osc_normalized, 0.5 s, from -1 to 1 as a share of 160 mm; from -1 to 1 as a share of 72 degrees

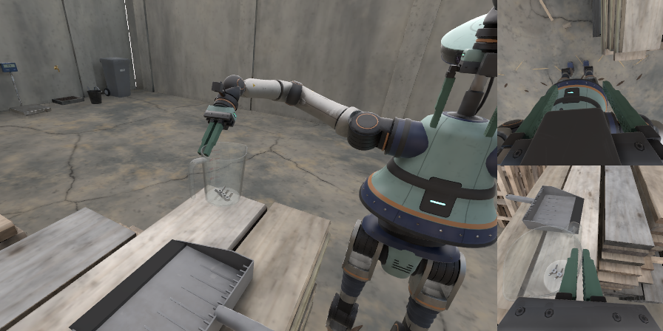R 410 -590 1245, 78 9 -62, 7 -100 -5, 7. L 280 -52 1388, 0 0 -100, 0 -100 0, 80. Camera 926 -199 1526, -80 -40 -45, -47 88 5

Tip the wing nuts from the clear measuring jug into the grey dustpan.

[0.003, 0.000, 0.166, 0.000, 0.000, 0.000, 1.00, 0.000, 0.000, 0.000, 0.000, 0.000, 0.000, -1.00]
